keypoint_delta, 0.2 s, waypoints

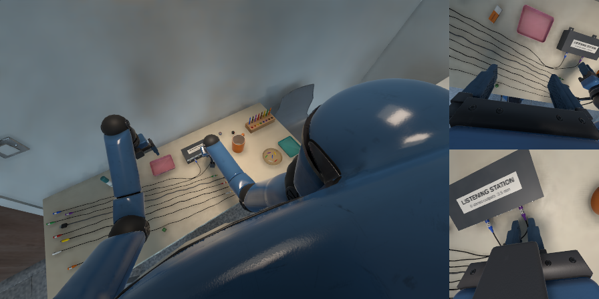R -88 873 513, -12 95 29, 94 2 34, 17. L -337 653 364, 1 100 5, 82 -4 57, 94. Base. Camera 940, 0 85 53, 100 0 0

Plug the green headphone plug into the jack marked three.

R509503469493484537496490522 L500500500500499499500499499 B500500500
